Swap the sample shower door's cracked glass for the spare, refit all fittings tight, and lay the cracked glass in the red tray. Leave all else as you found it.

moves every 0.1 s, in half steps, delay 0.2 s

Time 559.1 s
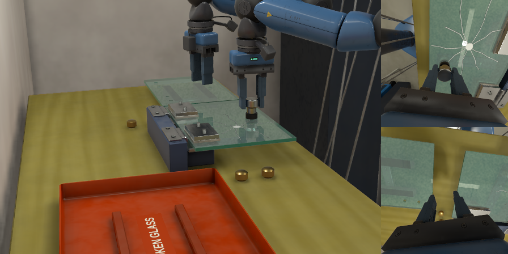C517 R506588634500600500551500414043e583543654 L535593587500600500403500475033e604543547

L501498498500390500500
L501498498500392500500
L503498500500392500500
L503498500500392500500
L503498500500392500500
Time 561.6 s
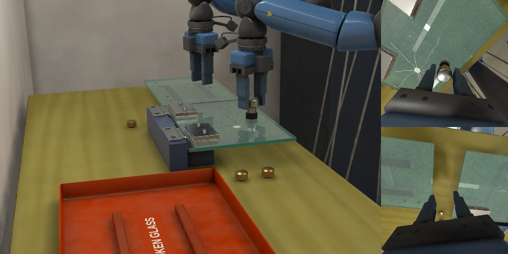C517 R506588634500600500551500414043e583542654 L535592587500600500583500555043e604543547

L502500501500608500500
L500500500500608500500
L500500497500608500500
L501498498500608500500
L500498500500608500500
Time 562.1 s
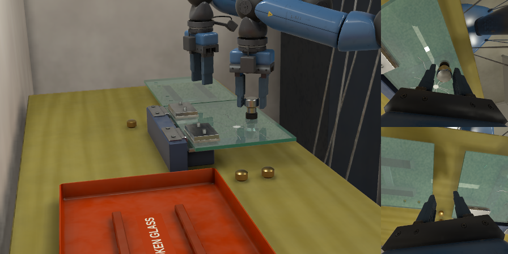C517 R506588634500600500551500414043e583543654 L535593587500600500590500456043e604543547

L500500500498608499500
L500500500498608499500
L502500501500608500500
L500500500500608500500
L500500500500608500500
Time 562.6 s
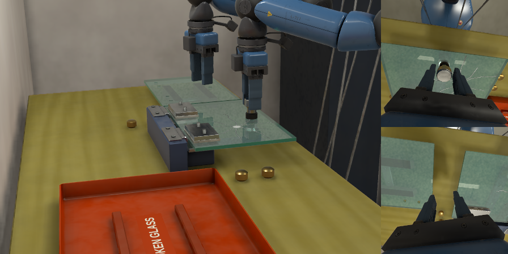C517 R506588634500600500551500414043e583543654 L535592587500600500507500400043e604543547

L500498500500608500500
L500498500500608500500
L500500500500608500500
L500500500500608500500
L500500500500610500500
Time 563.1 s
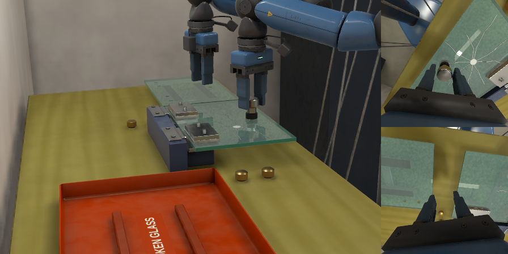C517 R506588634500600500551500414043e583543654 L535592587500600500418500443043e604543547

L500500500500608500500
L500500500500608500500
L500498500500608500500
L500498500499608502500
L500500500499608502500
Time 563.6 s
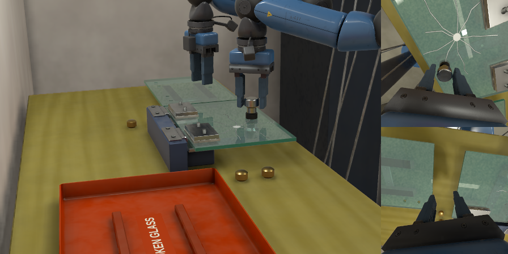C517 R506588634500600500551500414043e583543654 L535592587500600500410500543043e604543547

L502500501500608500500
L500500500500608500500
L500500500500608500500
L500500500500600500478
L500500500500562500500
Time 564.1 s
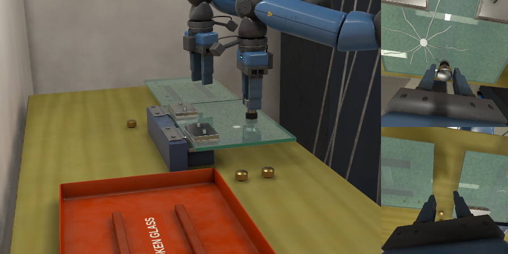C517 R506588634500600500551500414043e583543654 L535592587500600500492500600043e604543547

L500500500500522500500
hold
hold
hold
hold
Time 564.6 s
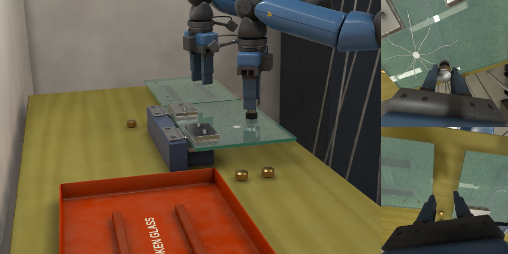C517 R506588634500600500551500414043e583543654 L535593587500600500530500595033e604543547

hold
L500498500500454500500
L500498500500406500500
L500498500500392500500
L500498500500392500500
L500498500500392500500
L500498500500392500500
